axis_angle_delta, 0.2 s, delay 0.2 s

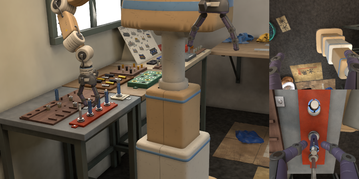R 130 -367 59, -1 1 -100, -7 100 1, 28, tips 0 -22 145, 0 22 146. L 294 285 415, 0 0 -100, 0 -100 0, 126, tips 0 75 146, 0 -74 147. Base. Camera 1383 713 641, -79 -53 -30, -54 84 -3

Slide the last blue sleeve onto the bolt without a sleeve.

right position: -0.6 -1.9 4.6; rotation: 0.50 0.87 -0.06 0.1; gripper: 2.8; thumb: 0.0 0.0 0.0; index: 0.0 0.0 0.0
left position: 0.0 0.0 0.0; rotation: -0.42 -0.91 0.02 0.1
base: 0.0 0.0 0.0
